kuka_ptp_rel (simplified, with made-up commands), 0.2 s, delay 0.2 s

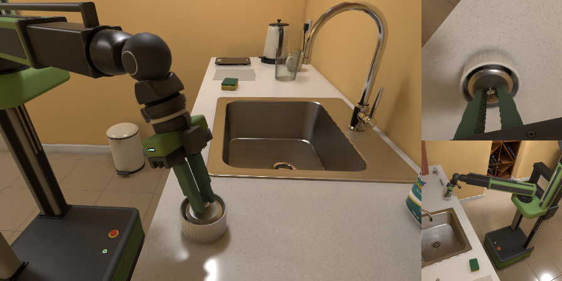R joints 31 184 0 -68 0, 732 -416 234, 31 -20 -93, 52 85 0, 19. Torso joints 712. Camera 782 -747 555, -8 86 -51, 100 8 -2

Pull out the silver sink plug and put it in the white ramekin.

GRIP(0.1)
SET_torso({t1 -3.5})
